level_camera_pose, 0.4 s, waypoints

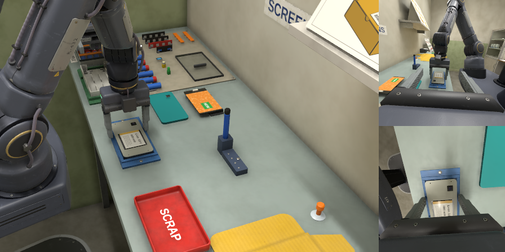R -149 614 858, 0 100 0, 93 0 37, 82. L -237 477 1053, 37 0 -93, -93 0 -37, 94. Base. Camera 640, 1 58 82, 100 -1 0
R463654464500600500593500537082 L441619513537500407407500463094 B500500500

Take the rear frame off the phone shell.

R463653464500600500593500537064
